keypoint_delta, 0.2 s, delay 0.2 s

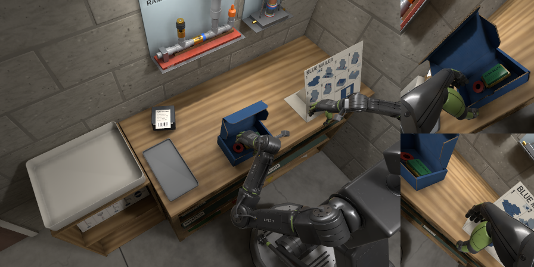R 582 1070 727, 4 100 -4, -66 6 75, 62, tips 15 8 124, 21 85 125, 4 85 125, -13 86 122, -27 88 109. L 229 1076 576, 0 100 -1, 49 0 -87, 68, tips 15 -5 125, 21 -88 125, 4 -89 125, -12 -89 122, -27 -90 109. Base. Camera 1990, 0 86 51, 100 0 0

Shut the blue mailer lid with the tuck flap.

R500500500t500500500i500500500m500500500r500500500l500500500 L492465501511500516515497508t500496500i500503500m500500500r500503500l499502500 B500500500
